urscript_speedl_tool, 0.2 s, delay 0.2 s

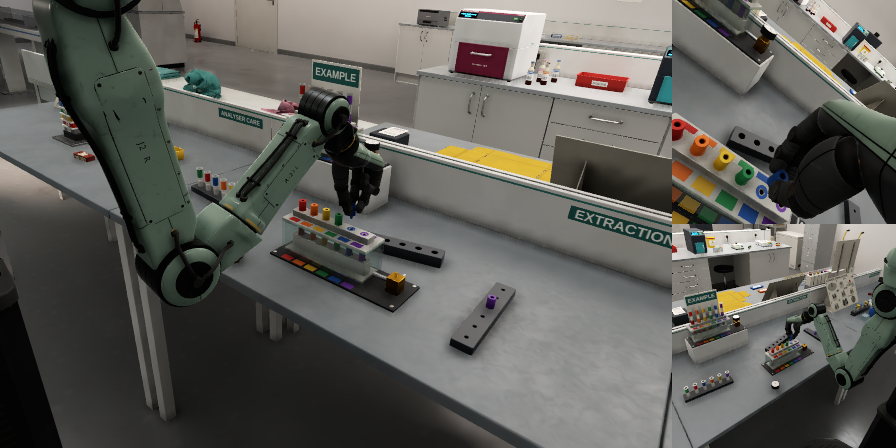R 57 417 913, 3 100 4, 60 -5 80, 6, tips 19 44 148, 31 69 149, 8 67 150, -13 52 67. Base. Camera 587, 2 45 89, 100 -5 0

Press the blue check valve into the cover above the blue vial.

speedl(in_tool([-0.011, -0.001, 0.053, 0.04, 0.09, 0.00]), a=5)
rq_move(255)
set_thumb([0.000, 0.000, 0.000])
set_index([0.000, 0.000, 0.000])
set_middle([0.000, 0.000, 0.000])
set_ring([0.000, 0.000, 0.000])
set_base([0.000, 0.000, 0.00])
